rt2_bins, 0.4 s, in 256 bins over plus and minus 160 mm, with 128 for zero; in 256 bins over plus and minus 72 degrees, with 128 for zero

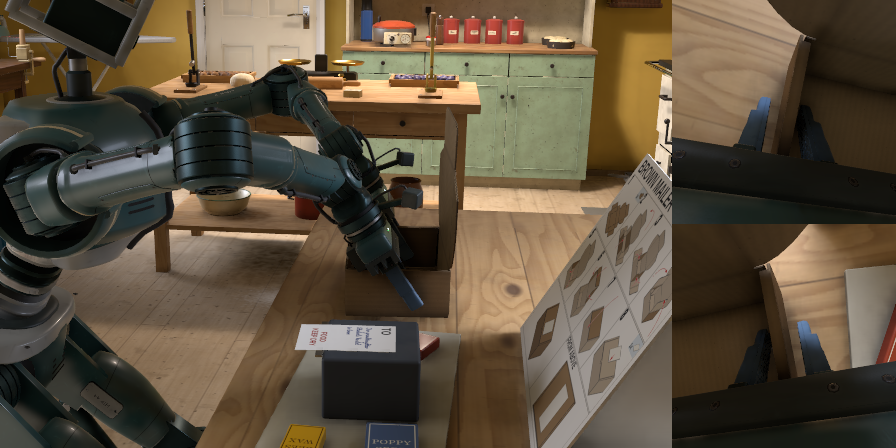R 547 -129 32, 55 0 -83, 0 -100 0, 30. L 544 102 33, 54 1 -84, 0 -100 -2, 30. Base. Camera 478 -1391 500, -3 96 -27, 100 4 1

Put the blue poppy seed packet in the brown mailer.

0 127 127 166 128 128 128 185 128 128 165 128 128 128 185 128 128 128
